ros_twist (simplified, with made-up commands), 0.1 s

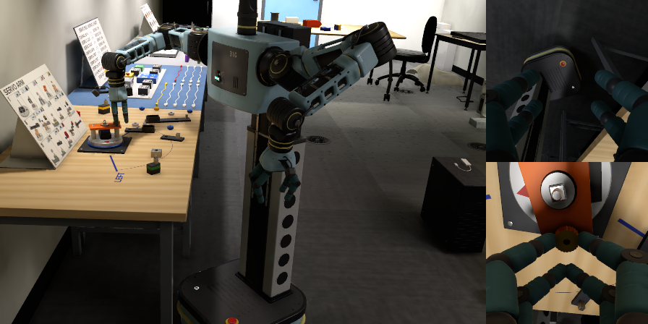R 307 -409 97, -8 3 -100, -41 -91 0, 17, tips 18 -17 130, 19 17 130, -19 3 128, -19 -6 128. L 280 437 136, -6 -17 -98, 94 -34 0, 54, tips 19 35 131, 19 -35 131, -19 -35 131, -19 35 131. Base. Camera 1052 1287 674, -58 -73 -37, -80 60 6

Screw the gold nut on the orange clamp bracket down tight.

right_twist: {linear: {x: 0.016, y: 0.019, z: 0.000}, angular: {x: 0.04, y: 0.01, z: -1.39}}
right_gripper: {position: 0.002}
right_thumb: {thumb_x: 0.000, thumb_y: 0.000, thumb_z: 0.000}
right_index: {index_x: -0.010, index_y: 0.000, index_z: 0.000}
right_middle: {middle_x: 0.000, middle_y: 0.000, middle_z: 0.000}
right_ring: {ring_x: 0.000, ring_y: 0.000, ring_z: 0.000}
left_twist: {linear: {x: 0.000, y: 0.000, z: 0.000}, angular: {x: 0.00, y: 0.00, z: 0.00}}
left_gripper: {position: 0.054}
left_thumb: {thumb_x: 0.000, thumb_y: 0.000, thumb_z: 0.000}
left_index: {index_x: 0.000, index_y: 0.000, index_z: 0.000}
left_middle: {middle_x: 0.000, middle_y: 0.000, middle_z: 0.000}
left_ring: {ring_x: 0.000, ring_y: 0.000, ring_z: 0.000}
cmd_vel: {linear: {x: 0.000, y: 0.000}, angular: {z: 0.00}}
